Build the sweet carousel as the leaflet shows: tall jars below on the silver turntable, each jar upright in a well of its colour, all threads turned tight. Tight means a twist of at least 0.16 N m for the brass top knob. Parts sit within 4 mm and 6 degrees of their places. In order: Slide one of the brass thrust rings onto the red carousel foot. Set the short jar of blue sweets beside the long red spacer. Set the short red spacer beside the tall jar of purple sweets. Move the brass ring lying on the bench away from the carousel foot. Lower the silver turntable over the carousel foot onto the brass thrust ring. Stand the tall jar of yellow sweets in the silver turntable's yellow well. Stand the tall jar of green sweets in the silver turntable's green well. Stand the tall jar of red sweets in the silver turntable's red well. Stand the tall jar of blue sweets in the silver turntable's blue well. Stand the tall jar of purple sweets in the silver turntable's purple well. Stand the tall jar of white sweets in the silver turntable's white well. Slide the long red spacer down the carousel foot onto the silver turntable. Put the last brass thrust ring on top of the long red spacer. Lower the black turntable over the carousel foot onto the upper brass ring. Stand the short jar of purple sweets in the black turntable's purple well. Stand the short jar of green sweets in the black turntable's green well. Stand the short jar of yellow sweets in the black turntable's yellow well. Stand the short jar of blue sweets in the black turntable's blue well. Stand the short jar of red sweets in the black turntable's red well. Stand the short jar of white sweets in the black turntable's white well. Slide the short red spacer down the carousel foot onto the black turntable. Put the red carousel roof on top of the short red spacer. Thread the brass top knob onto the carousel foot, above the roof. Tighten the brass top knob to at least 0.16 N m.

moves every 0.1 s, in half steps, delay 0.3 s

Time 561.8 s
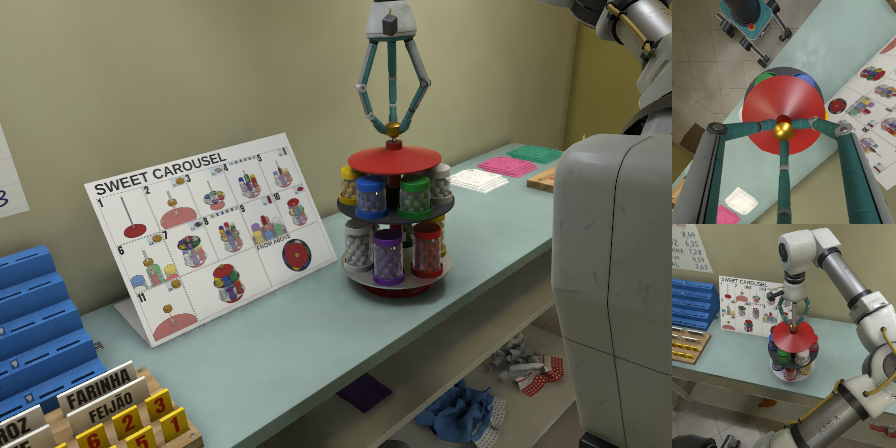C524 R523555472500600499420501560026t500481698i516510699m482511699e608505465

R499496497
R499496497
hold
hold
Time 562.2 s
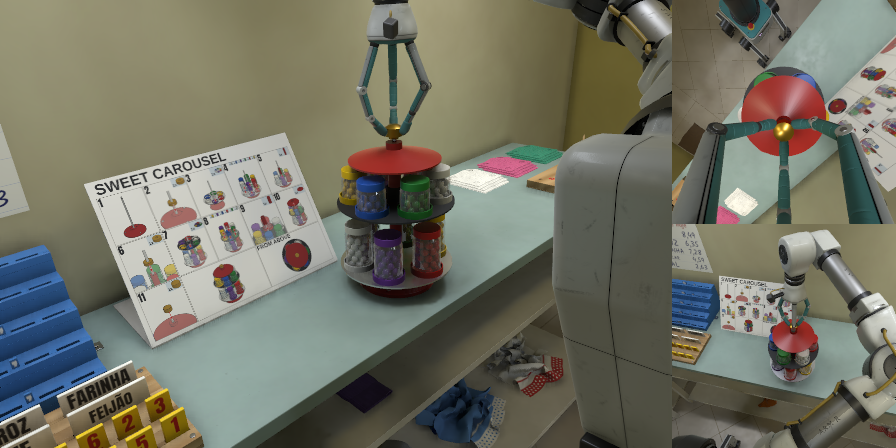C524 R523556472500600500420500560026t500481698i515510699m482511699e608506465

Rt500510498i483491494m520491493
hold
Rt500512497i481490493m522490492
Rt500514496i479490492m523489491
R501498498502506501500i479489492
R501498498502542501500
R501498498502584501500
R501498498503620499500e509490495
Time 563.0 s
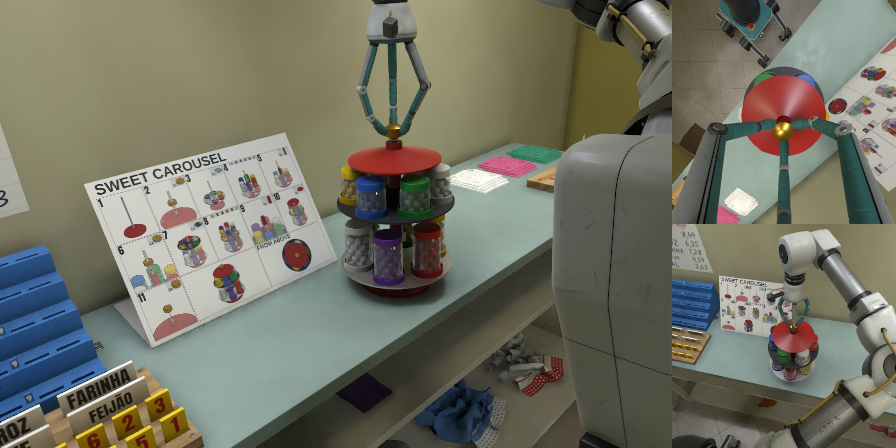C524 R523555472500600499420501560026t500481699i516509699m482511699e608506465

R501498498500636500500
R499498497500644500500i477491492m521488492
R501498498500646500500e505486493
R502498496500646500500
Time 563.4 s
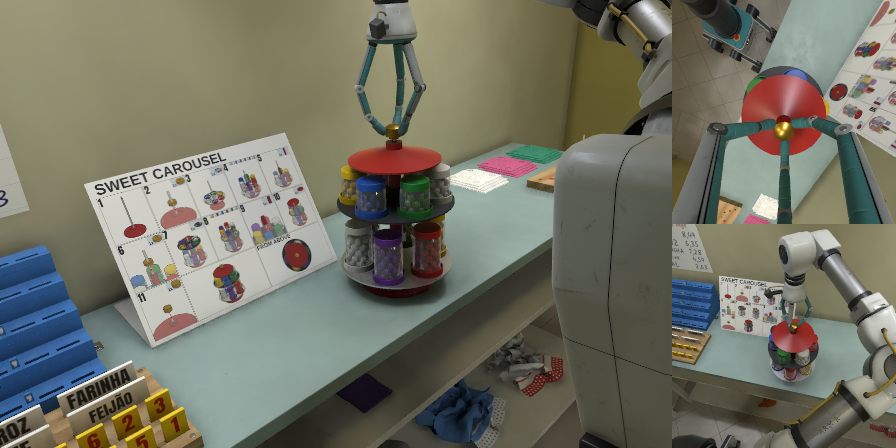C524 R523555472500600500444500583026t500481699i517508699m483511699e609505465

R500498496500646500500
R500498496500648500500e508484492
R500498496500648500500i477492492m520487492
R500498496501648498500
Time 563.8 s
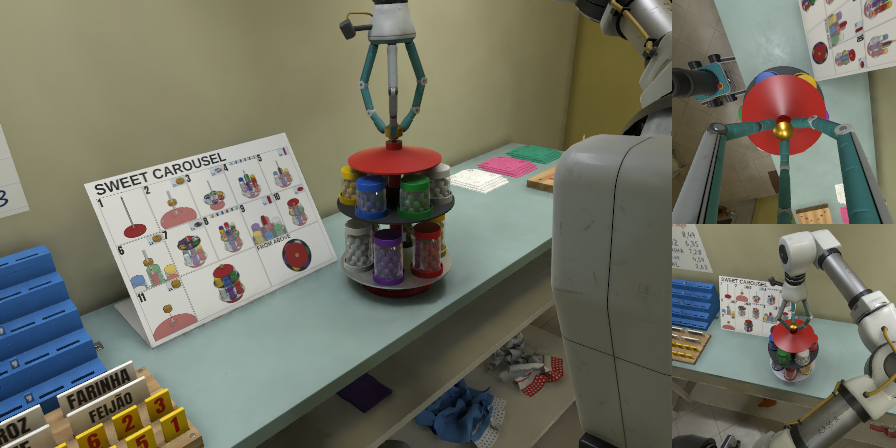C524 R523555472500600500519500598026t500481699i516508699m483511699e609502464

R500498496501646498500e504482491
R500498496500646500500
R500498496502648501500
R500498496502648501500e504482491
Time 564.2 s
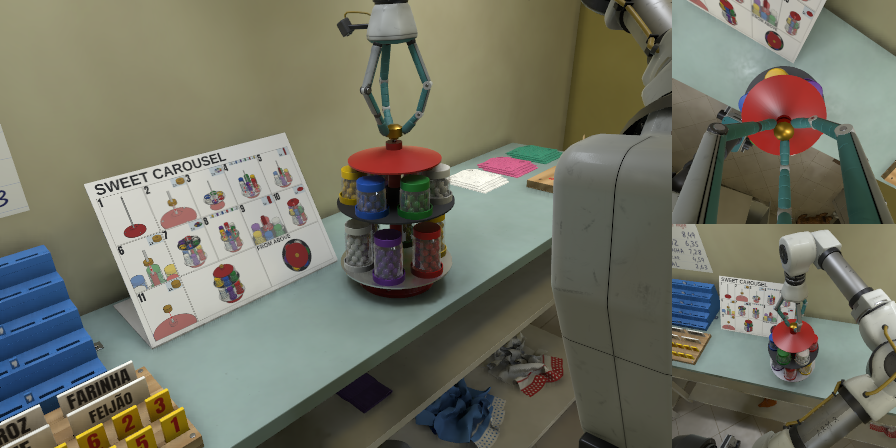C524 R523556472500600500583500556026t500481699i516509699m483511699e610500462

R500498496500648500500
R500498496500646500500
R500498496500646500500e504484491
R498498495500648500500
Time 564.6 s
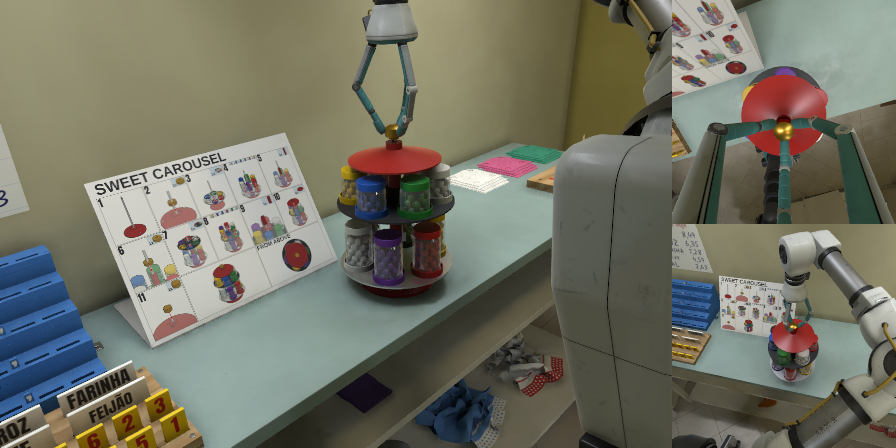C524 R523556473500600500598500480026t500481699i516509699m483511699e610497461

R498498495502648501500e506478487
R498498495502648501500
R498498495502646501500e504476486
R497498497499648502500i477492492m520486492e502492495
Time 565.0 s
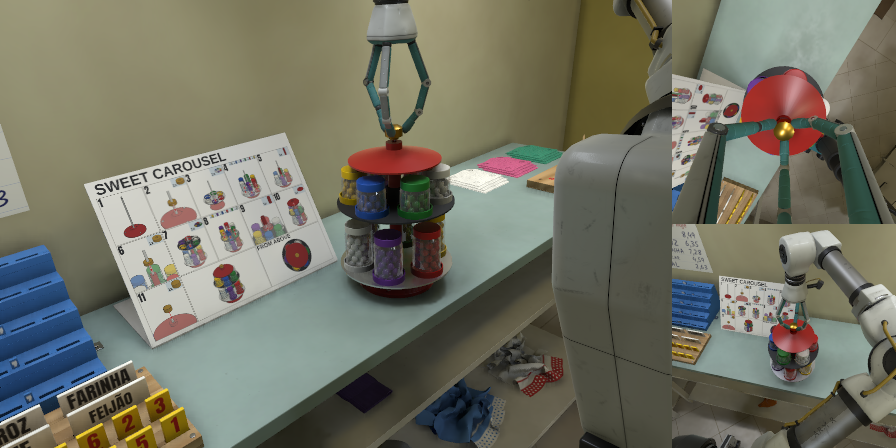C524 R523556472500600500555500416026t500481699i516509699m483511699e610493459

R497498497499648502500
R497498497499648502500
R497498497500646500500e502508505
R497498497502646501500
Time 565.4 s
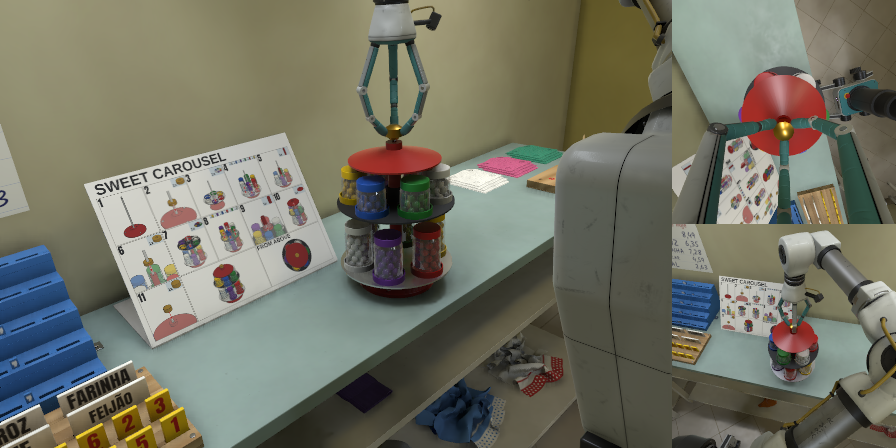C524 R523556472500600501479501402026t500481699i516509699m483510699e611489457

R498498499502642501500
R498498499502608501500
R498498499500566500500
hold
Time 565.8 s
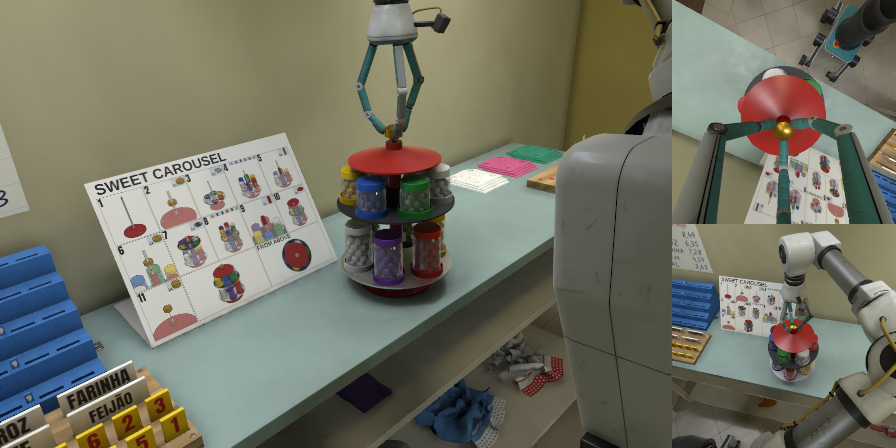C524 R523556472500600500416500446026t500480699i516509699m482510699e610489457

Rm521488492
hold
hold
R500498500502498501500t500511497i482493494m517490494
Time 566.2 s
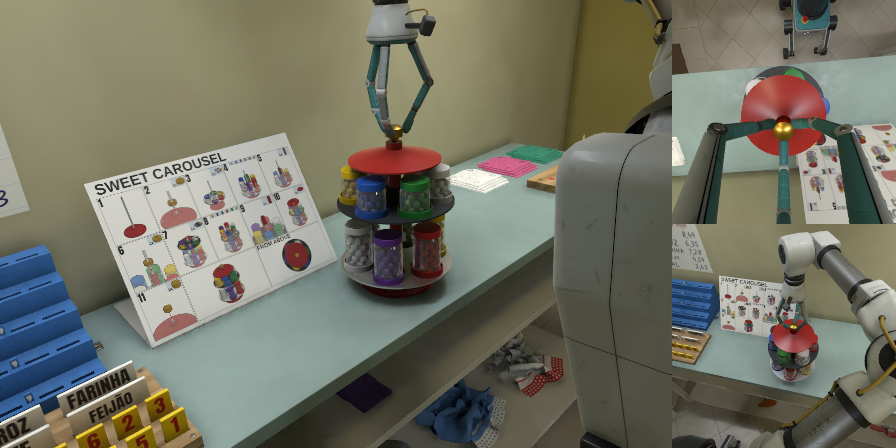C524 R523556472500600500400500490026t500480699i516509699m482510699e610488456

R500498500502488501500t500504499i493497498m506496498
R500498500502448501500t500499500i501500500m499500500
R500500500502402501500t500499500i501501500m499501500
R500500500500366500500t500498500i501501500m499501500e504528515
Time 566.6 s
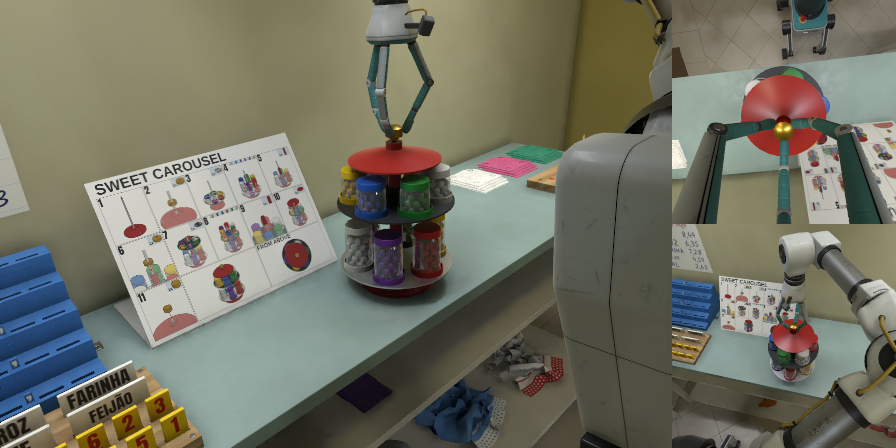C524 R523556472500600500400500491026t500480699i516509699m482510699e610488456

R500498500500348500500t500498500i501500500m498502500
R501498498500342500500t500497500i503500500m497502500
R501496498500338500500m498501500e502528516
R502498496501338498500
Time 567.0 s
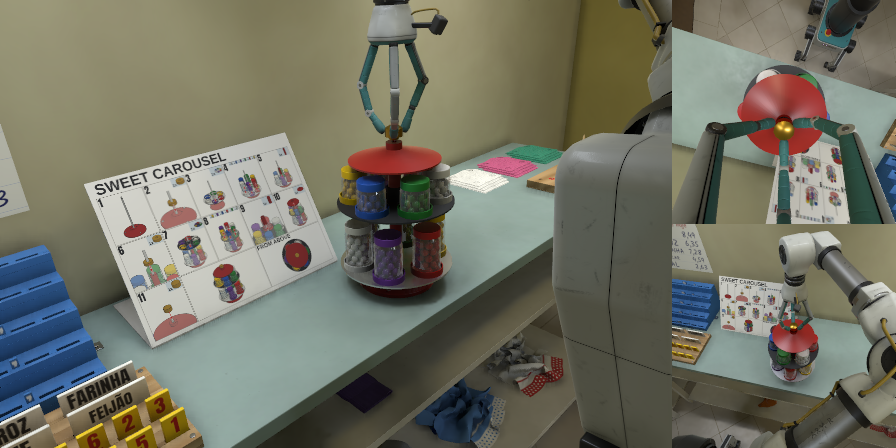C524 R523556472500600500416500445031t500478699i518512700m481511699e611490458

R499498497503338499500i502501500
R500498496503338499500t500499500
R500498496502338501500m499501500e499526513
R500498496500338500500
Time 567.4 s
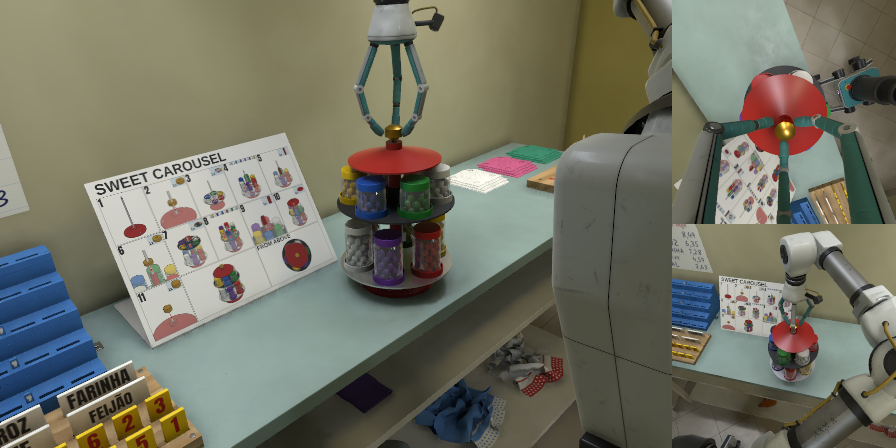C524 R523556473500600500488500401036t500475699i521512700m478512699e611494460

R500498496501338498500
R499498497501338498500e498522510
R499496497501338498500
R500496496500338500500
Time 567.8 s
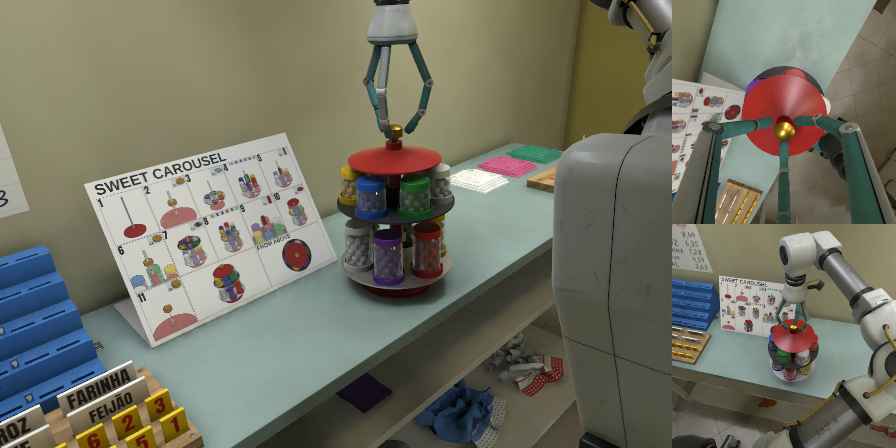C524 R523556473500600500568501427038t500474699i522512700m478513699e611498462

R500496496500338500500e500520509
R500498496500338500500
R499498497500338500500
R501500498500338500500e499520508
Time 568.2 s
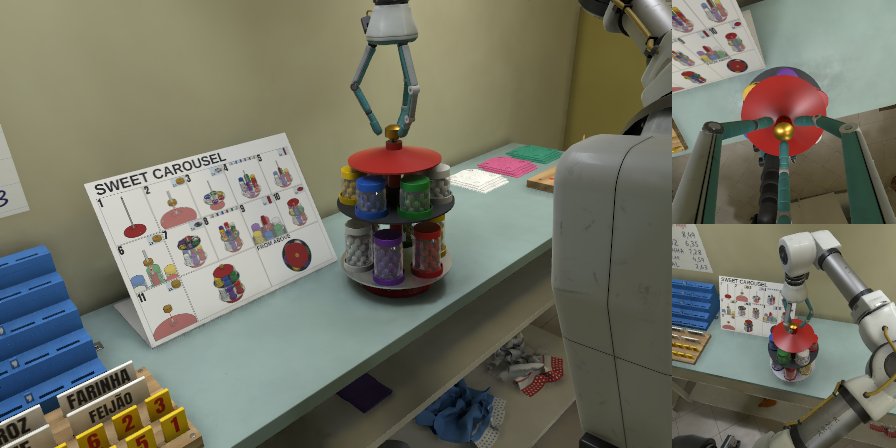C524 R523556473500600500600500505038t500474699i522512700m478513699e610501463

R501498498502338501500
R502498496503338499500
R500496496503338499500
R500496496501338498500e499518506
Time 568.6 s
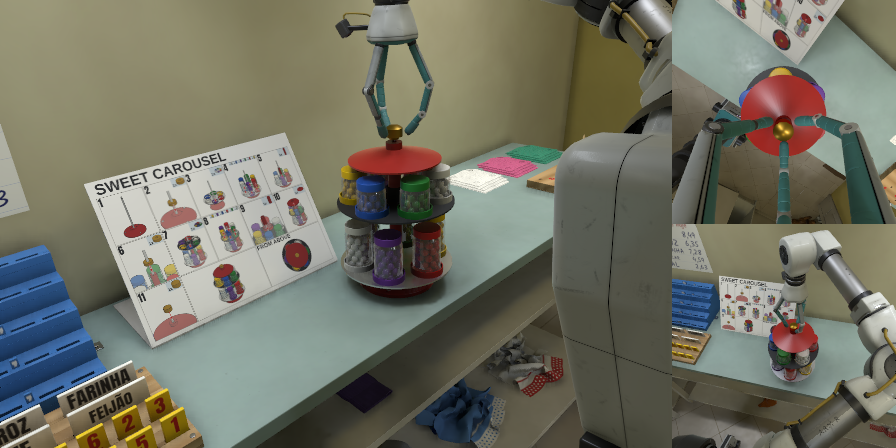C524 R523556473500600500560500580038t500474699i522512700m478513699e609504465

R499498497501338498500
R499498497501338498500
R500498496501346498500e498516505
R499498497500386500500
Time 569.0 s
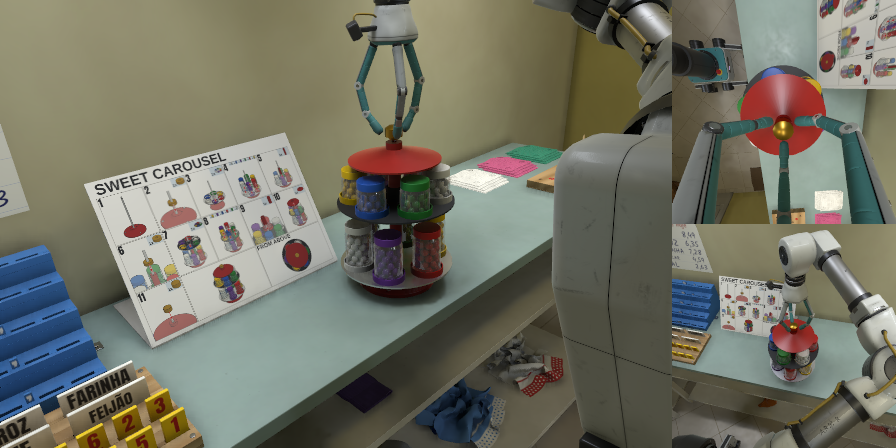C524 R523556473500600501478499597038t500474699i522512700m478513699e609507466

R500496496500434500500
hold
hold
hold
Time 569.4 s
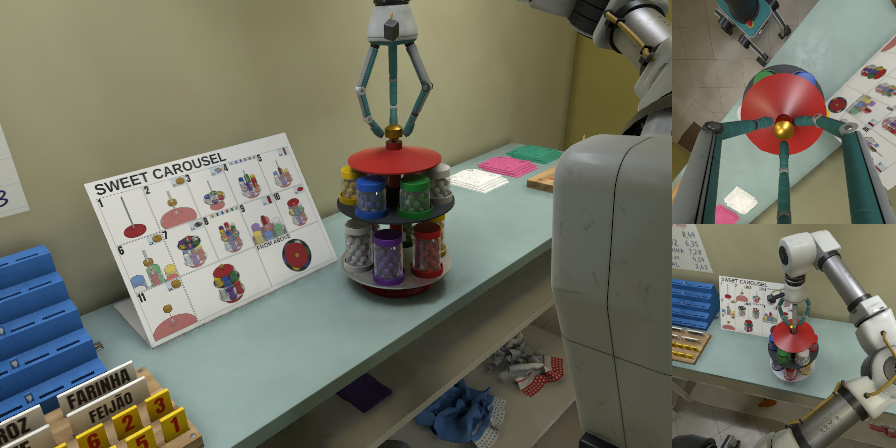C524 R523556473500600501417499556038t500474699i522512700m478513699e608509466

hold
Rt500502500i497499499m502499500
R500498496499502497500t500505500i495497499m504498500
Ri495498500
R500498496499510497500t500505500i496498500m504498500
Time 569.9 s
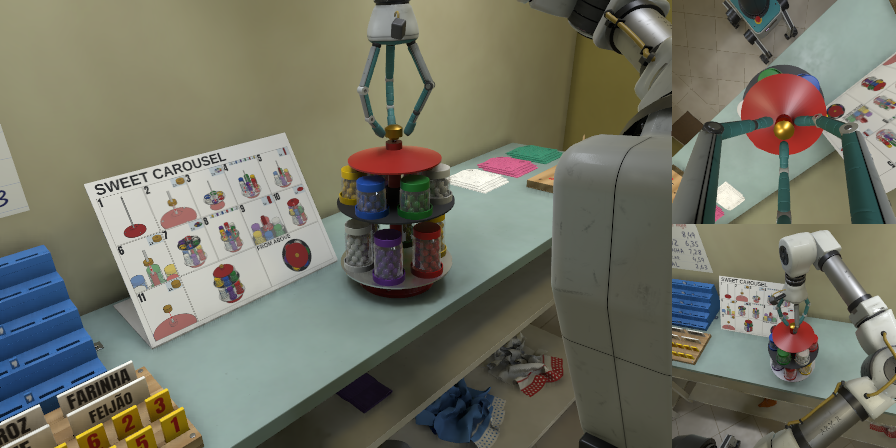C524 R523556473499600500413499550038t500474699i522512700m478513699e608509466

R499498497500548500500t500505500i501501500m503498500
R499498497500590500500t500499500m504498500e505494498
R499498497502624501500t500503499i494497498m504497499
R500496496500480500500t500509496i487492496m510493496
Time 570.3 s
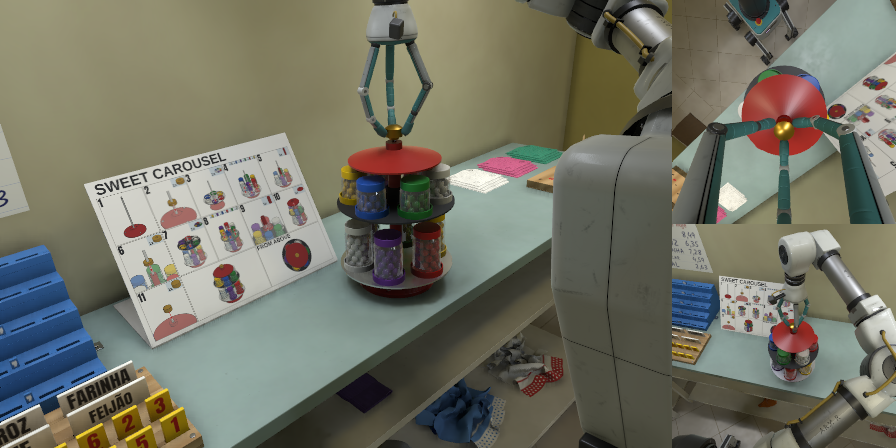C524 R523556472501600500415501552029t500479700i519511700m482511699e608509466

Rt500516495i481489494m515489494
hold
Ri484488494m516490494
Ri485488494
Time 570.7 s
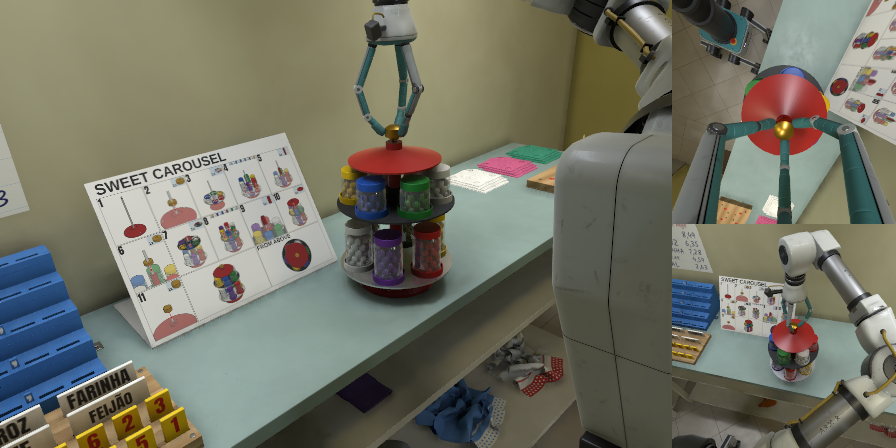C524 R523556472501600500439500580027t500480699i517511699m483510699e608508466

Rt500511497i488490496m513492495
R502496496500500500500i488489496
R502496496502514501500
R502498496502554501500i488489495
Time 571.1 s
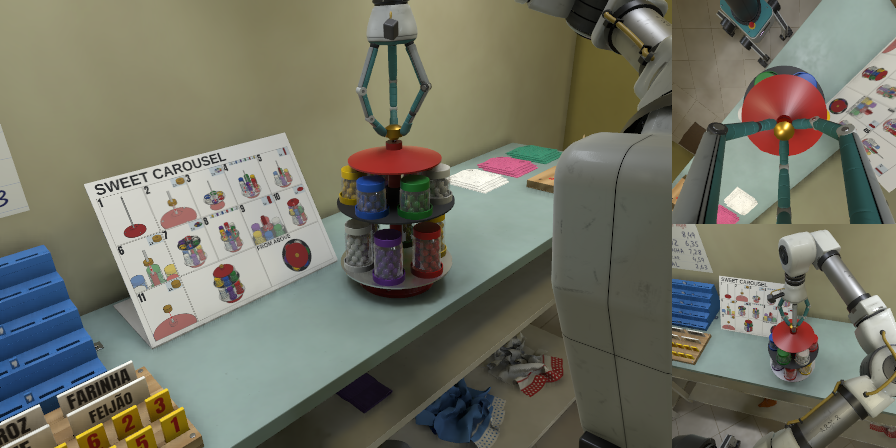C524 R523556472501600500419501559026t500481699i516511699m483510699e608509466

R502498496502594501500e511492496
R500498496500626500500
R500498496500638500500i486491495m511490496
R499496497500644500500t500512496i484490494m512488495
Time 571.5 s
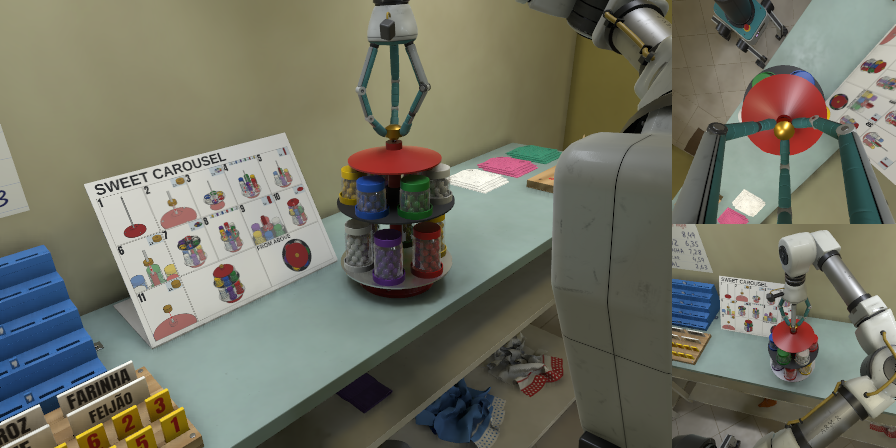C524 R523556472500600500428500570026t500480699i518510699m484511699e608509466

R500496496500644500500t500513496i483490494e507486494
R500498496500646500500i484490494
R500496496500646500500
R500498496500646500500
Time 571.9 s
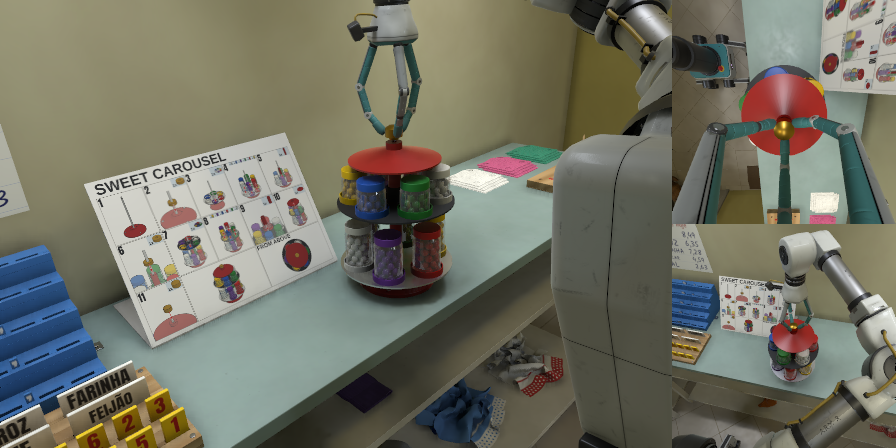C524 R523556472500600500493500600026t500480699i518510699m484510699e608508466

R499496497500646500500e510486493
R499498497502646501500
R499498497500646500500t500512497i487491495m511489495
R499498497500646500500
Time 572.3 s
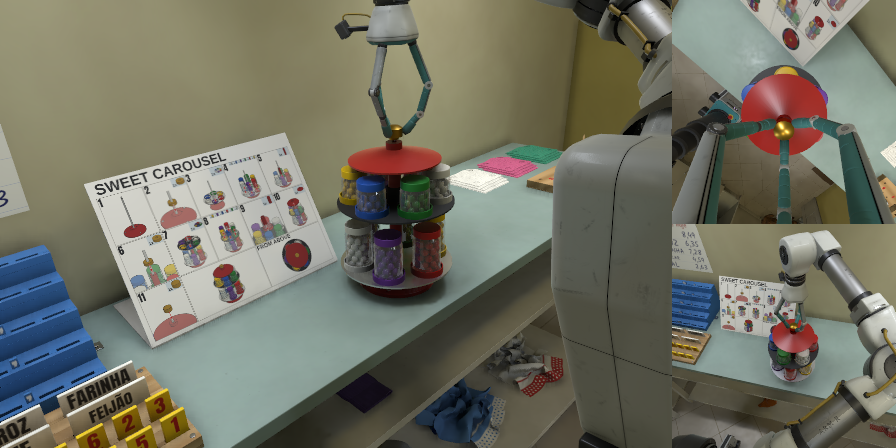C524 R523556472500600500566500575026t500480699i517510699m484510699e609505465

R501498498500646500500e505486493
R501498498500646500500
R500496496501646498500i487490495
R499498497501646498500i488490496
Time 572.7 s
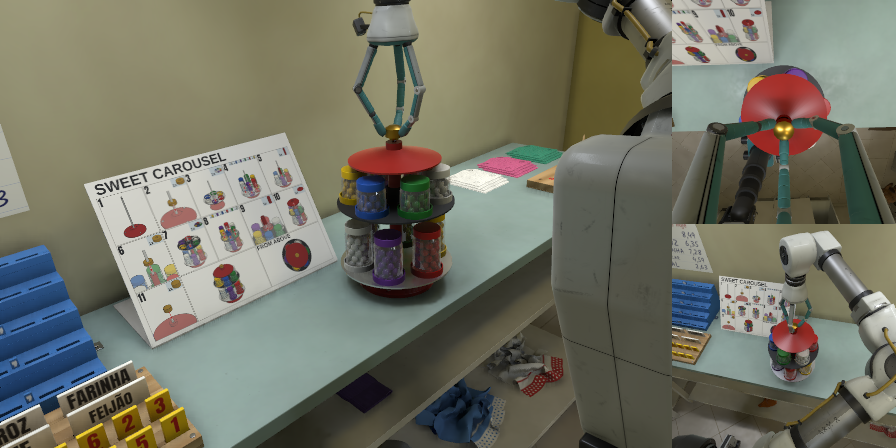C524 R523556472500600500600500507026t500480699i517510699m483510699e610503464

R499498497501646498500e504482491
R499498497500646500500
R501498498500646500500t500513496i486489494m513488494
R501498498500646500500t500512496i488490495m511489495
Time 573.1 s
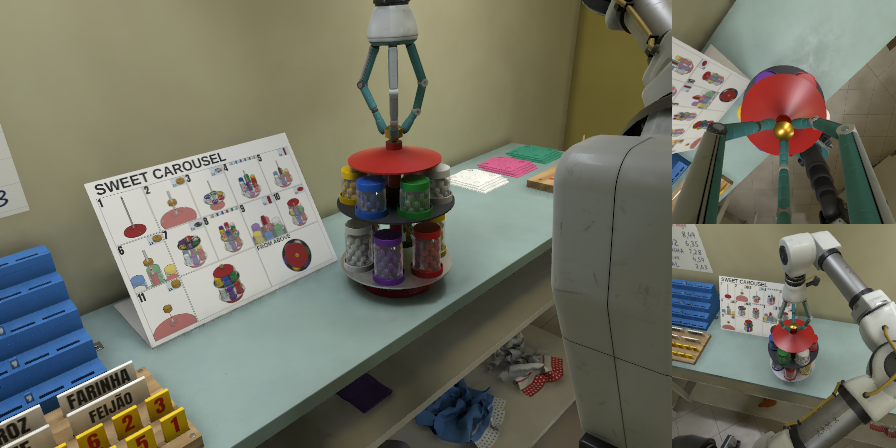C524 R523556472500600500575500434026t500480699i517510699m483510699e610500463

R501498498500646500500t500513496i486489494m513488494e504482491
R501498498500646500500t500515496i484488494m515487494
R501496498500646500500t500516495i482486493m517486493
R501498498500646500500t500517495m518485492e503478488
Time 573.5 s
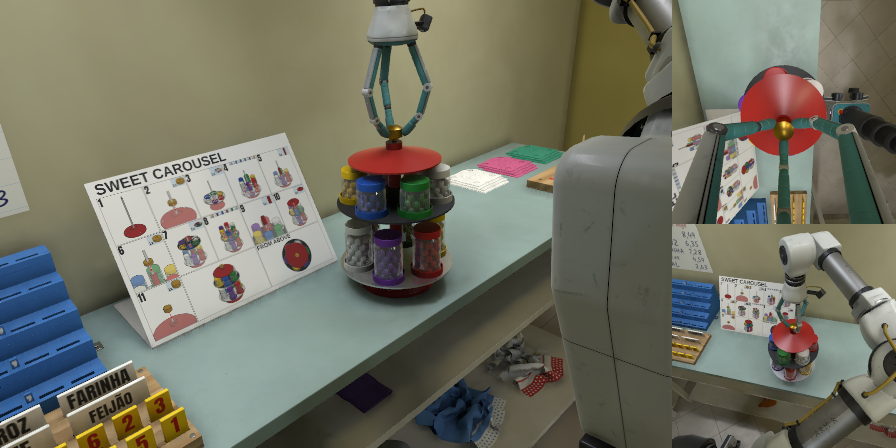C524 R523556472500600500507500400026t500480699i517510699m483510699e610497461

R501498498500646500500m517485492
R502498496501646498500
R502498496501632498500
R502498496500594500500
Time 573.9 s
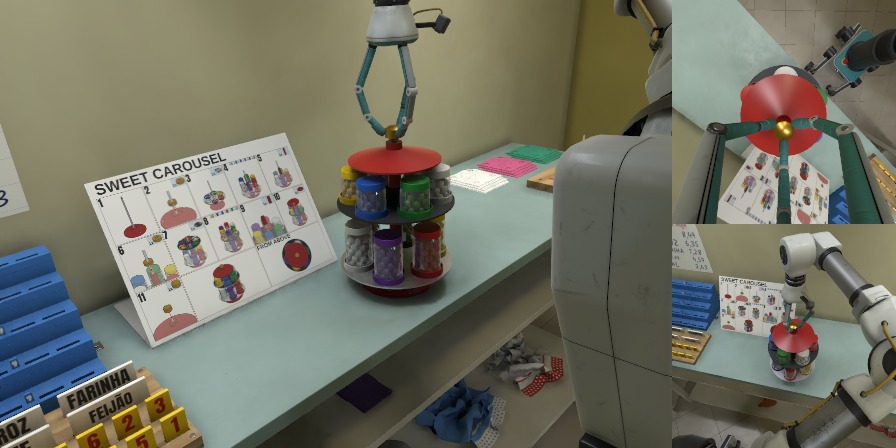C524 R523556472500600500434500424026t500480699i517510699m483510699e611494459

hold
hold
hold
hold
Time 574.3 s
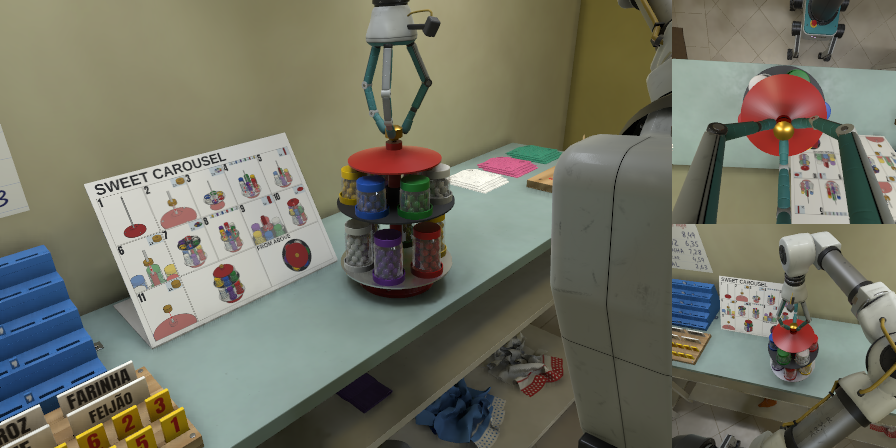C524 R523556472500600500402500480026t500480699i517510699m483509699e611490457

hold
R502496496501498498500t500510497i488490495m511490495
R503496497501490498500t500502499i497498499m503498499
R503496497501450498500t500499500i501500500m499500500e498506504
R503498497501404498500t500498500i501500500m499500500
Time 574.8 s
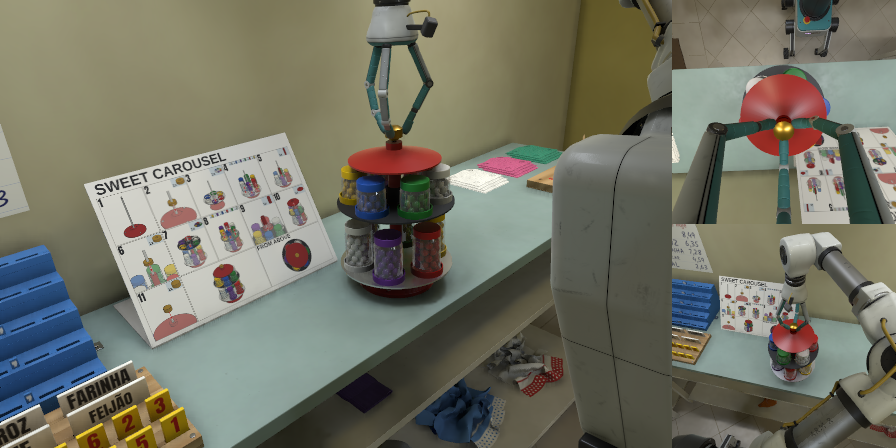C524 R523556472500600500401500485026t500480699i517510699m483510699e611490457

R502498496500366500500t500498500i502499500m499501500
R499498497500350500500t500497500i502500500m499501500
R499498497500344500500i502501500m499502500e500528515
R499498497500340500500
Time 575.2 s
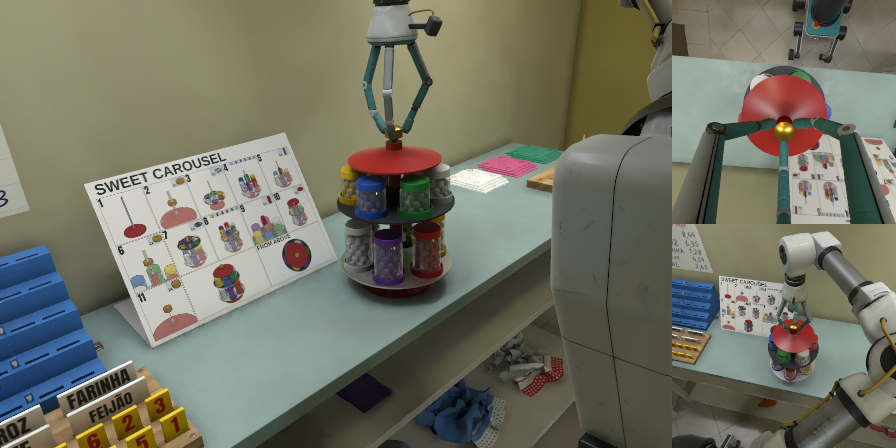C524 R524556472501600500406501466030t500479699i518511699m480510699e611491457

R500496496500340500500t500499500i502501500
R500496496500340500500t500499500m499501500e499524513
R499498497500340500500t500498500
R500498496500340500500i501501500
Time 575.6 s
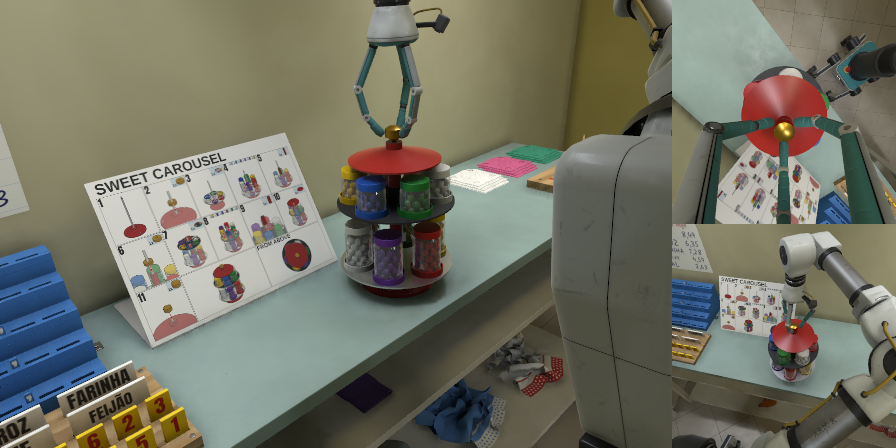C524 R524556472500600500461500408035t500476699i520512699m479512699e611495460

R500498496500340500500e495522511
R499498497500340500500t500500501
R499496497500340500500
R500498496500340500500e498522510
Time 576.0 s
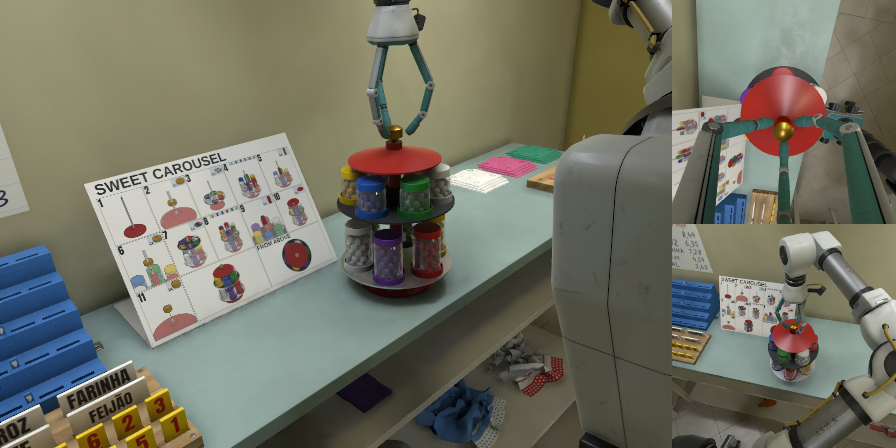C524 R524556472500600500545500411038t500474699i522512699m478513699e611498462

R500498496500338500500
R502498496500338500500
R502496496500340500500e499520508
R499498497500340500500
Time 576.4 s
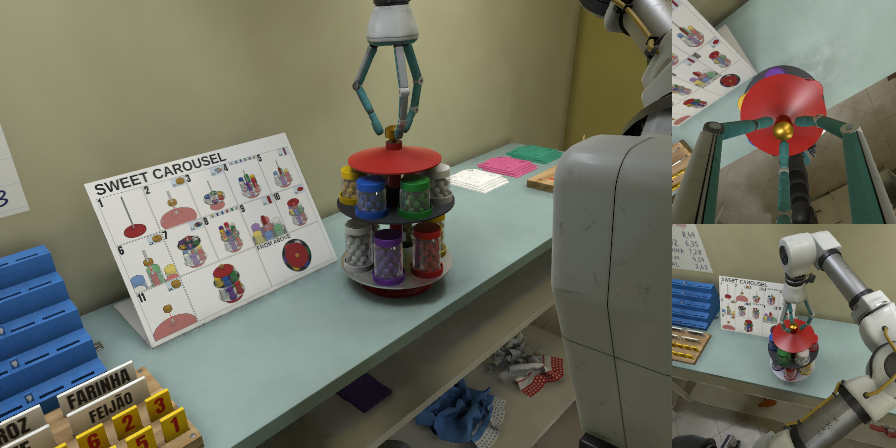C524 R523556472500600500597500476038t500474700i522513699m478513699e610501463

R499496497500340500500
R500498496500340500500e497518507
R500498496500340500500
R501498498500340500500
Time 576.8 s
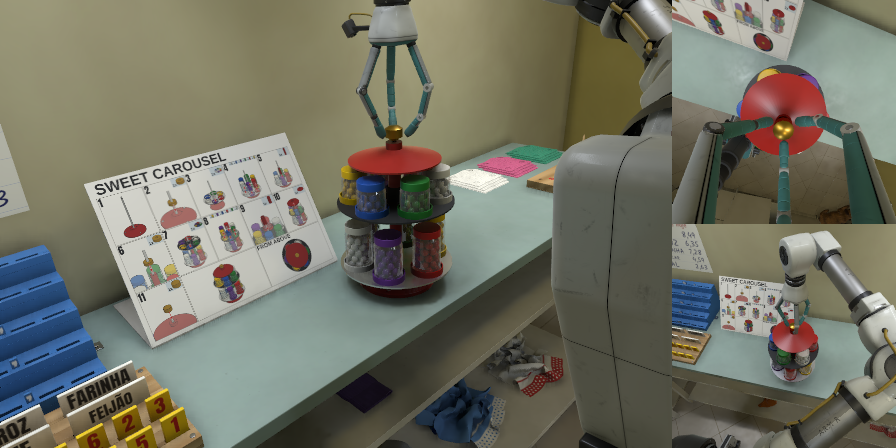C524 R523556472500600500581500558038t500474700i522513699m478513699e609504464

R501498498501340498500e498514505
R499498497501340498500
R500496496500340500500
R500498496498346499500
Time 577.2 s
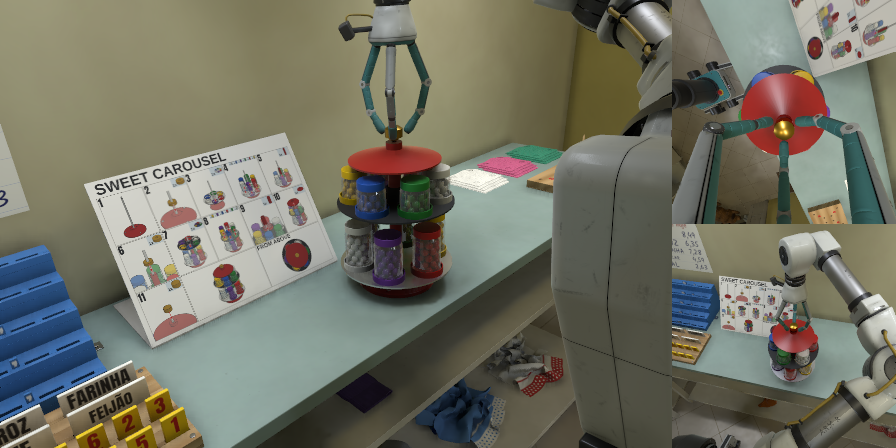C524 R523556472500600500509500600038t500474700i522513699m478513699e609507466

R500498496498386499500
hold
hold
hold
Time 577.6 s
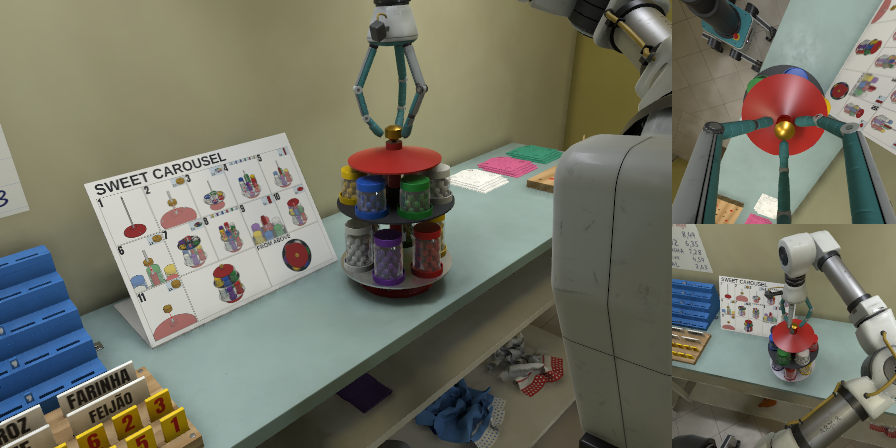C524 R523556472500600500430500572038t500474700i522513699m478513699e608509466

hold
hold
R499498497t500504500i498499500m502499500
R498498499502502501500t500506500i496498500m504498500
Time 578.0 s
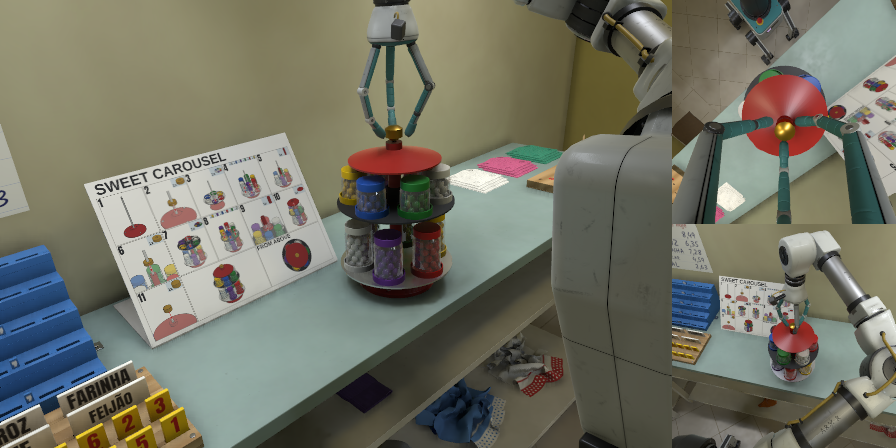C524 R523556472500600500413500549038t500474700i522513699m478513699e608510467

Rt500506500
R499498497502510501500t500506500i496497500m504498500e507498499
R499496497502548501500t500501499i496497500m504498500
R499496497500590500500i500499500m504498500
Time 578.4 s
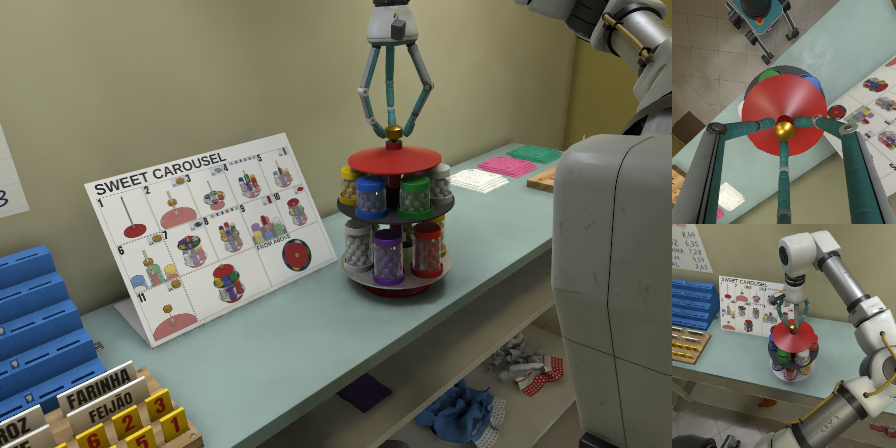C524 R523556472500600500413500549032t500479700i520512699m480511699e607510467

R499498497500624500500t500506498i495498498m503497499e506490496
R500498496500640500500t500514497i487495496m510493496
R500498496502648501500t500519495i480491493m515489493
R499498497501650503500t500515496i485492495m512490495e507486494
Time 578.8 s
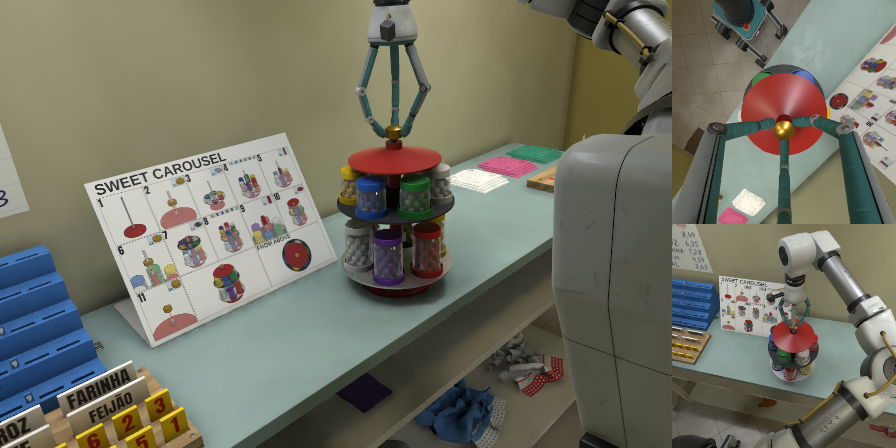C524 R523556473500600501430500571029t500478700i520510700m483511700e608510466

R498498499501650503500i485491495
R499498497501646503500t500515495i484490494m514489494
R499498497500620500500t500517494i482489493m517489493
R498498499500592500500t500519494i480487492m519487492
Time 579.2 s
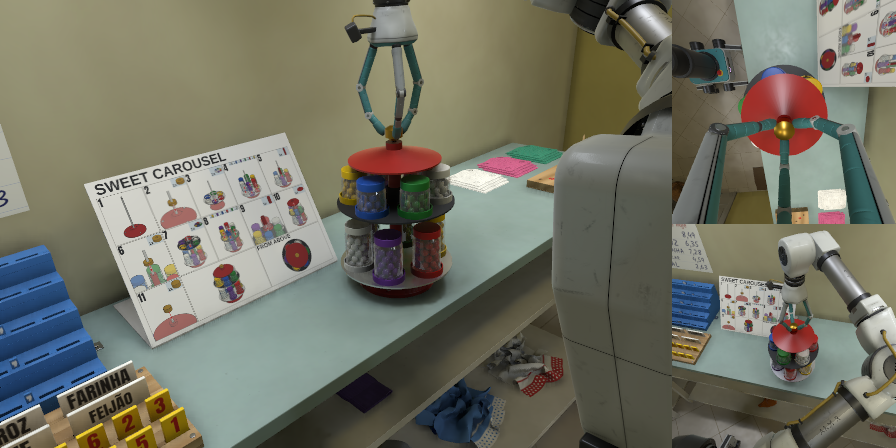C524 R523556472500600500501500600026t500481700i517511699m484510699e608507466

R498496499500568500500
R500496500502556501500i481487492e506492496
R501496498502552501500
R501496498502556501500
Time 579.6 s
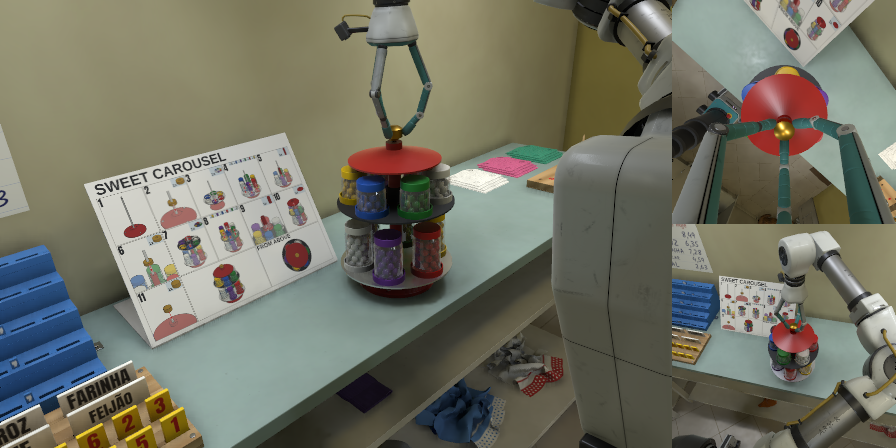C524 R523556472500600500560500580026t500481699i517511699m484510699e609506465

R501498498500580500500
R500498500500608500500
R500496500500632500500e510486493
R501496498502644501500
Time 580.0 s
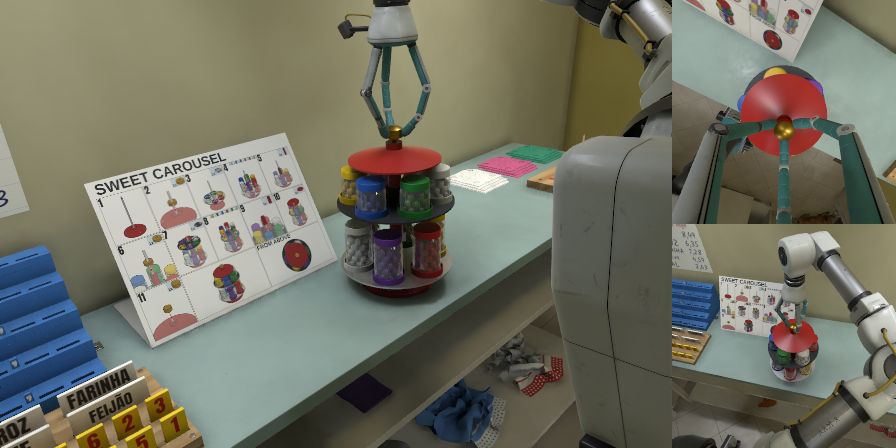C524 R523556472500600501581500559026t500481699i517511699m484510699e609504464

R501496498502648501500
R501498498502650501500i482486493
R501498498500650500500e503484493
R501498498500650500500
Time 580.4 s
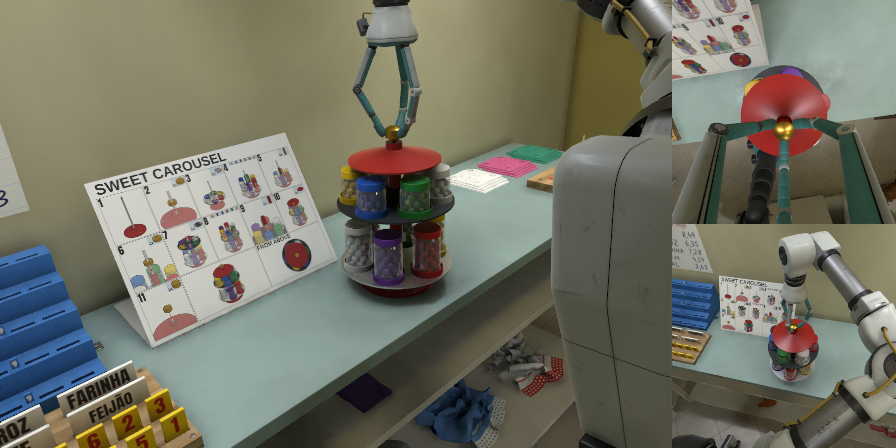C524 R523556472500600500600500494026t500481699i517511699m484510699e610502464

R501498498500650500500
R501498498502646501500e506484492
R501498498502620501500
R501496498502592501500
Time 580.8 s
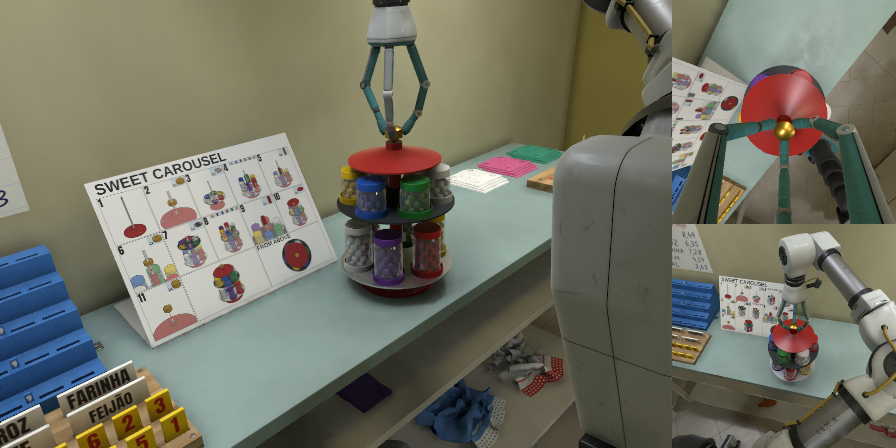C524 R523557472500600500565500424026t500481699i517511699m484510699e610500462

R501496498500568500500i481485492m518485492
R501498498500556500500
R501498498500552500500e504492495
R502496496500554500500
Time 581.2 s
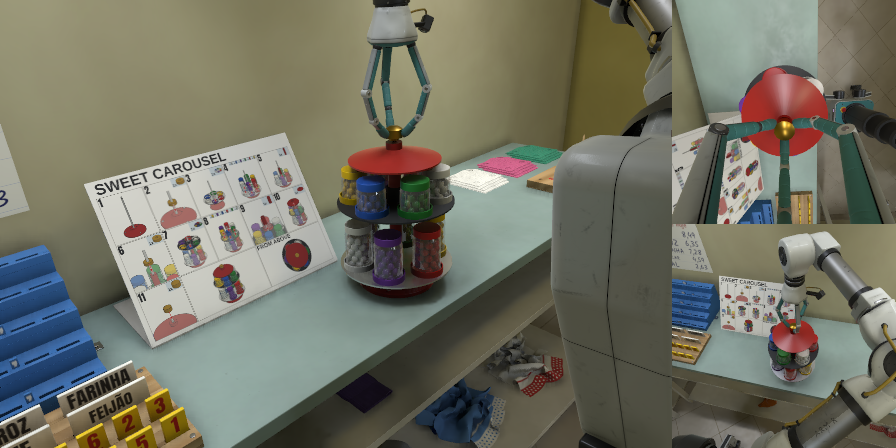C524 R523557472500600501507501400026t500481699i518511699m484510699e611497461

R502496496500580500500
R502498496500608500500
R502498496500632500500e502482490
R502498496500644500500t500513497i487489495m512489495
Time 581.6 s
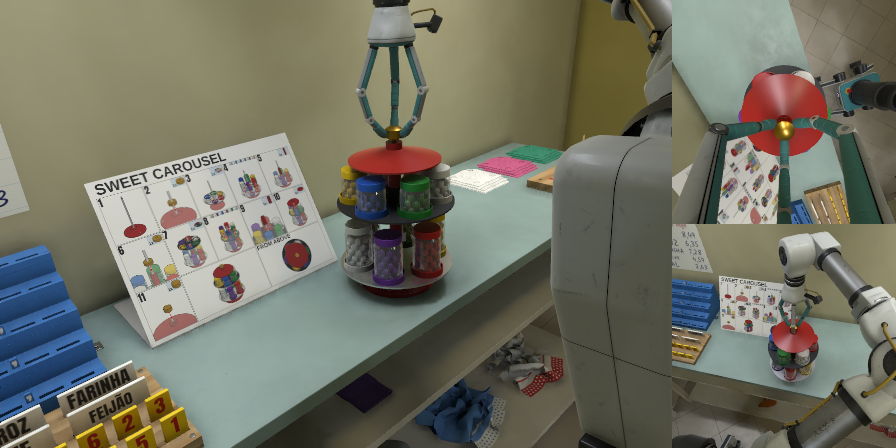C524 R523557472500600501478500403026t500481699i518510699m484510699e611496460

R502496496500648500500t500514496i485488494m514487494
R502496496502642501500t500516495i483486493m516486493
R502498496500606500500t500518494i481485492m518485492
hold
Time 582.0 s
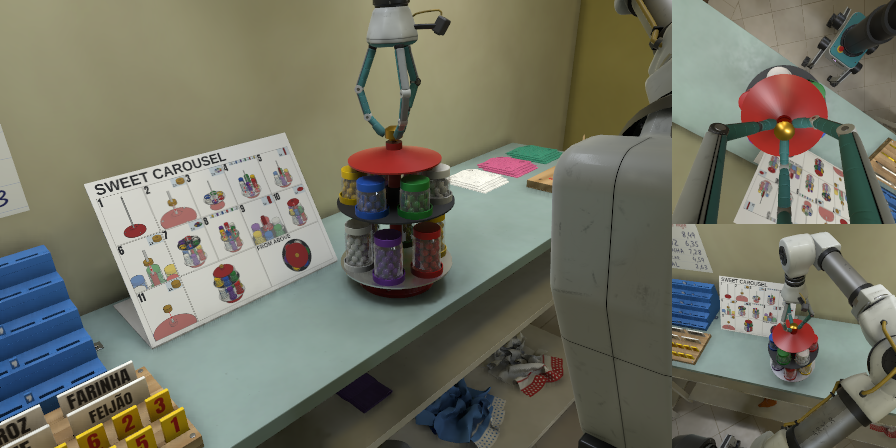C524 R523557472500600500421500439026t500481700i518510699m484510699e611493459

hold
hold
hold
hold
